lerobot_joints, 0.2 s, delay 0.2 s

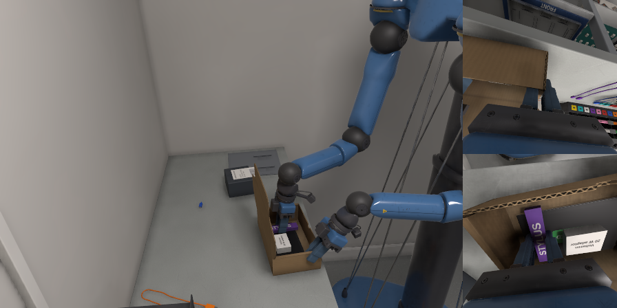R joints -28 12 82 -3 -86 25, 488 -11 29, 14 1 -99, -5 100 0, 25. L joints -13 -22 113 -12 -55 19, 431 173 60, 61 3 -79, -5 100 0, 13. Torso joints 811. Base. Camera 678 952 885, -3 -87 -49, -99 8 -8
{"right_j1.pos": -28.3, "right_j2.pos": 11.7, "right_j3.pos": 81.8, "right_j4.pos": -3.4, "right_j5.pos": -86.4, "right_j6.pos": 25.3, "right_grip.pos": 27, "left_j1.pos": -13.0, "left_j2.pos": -21.6, "left_j3.pos": 113.3, "left_j4.pos": -11.7, "left_j5.pos": -55.3, "left_j6.pos": 19.2, "left_grip.pos": 14, "t1.pos": 810.8, "forward.pos": 0.0, "left.pos": 0.0, "turn_left.pos": 0.0}

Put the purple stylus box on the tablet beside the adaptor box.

{"right_j1.pos": -28.3, "right_j2.pos": 11.7, "right_j3.pos": 81.6, "right_j4.pos": -3.4, "right_j5.pos": -86.2, "right_j6.pos": 25.3, "right_grip.pos": 47, "left_j1.pos": -13.0, "left_j2.pos": -21.5, "left_j3.pos": 112.7, "left_j4.pos": -11.8, "left_j5.pos": -55.0, "left_j6.pos": 19.3, "left_grip.pos": 11, "t1.pos": 810.5, "forward.pos": 0.0, "left.pos": 0.0, "turn_left.pos": 0.0}
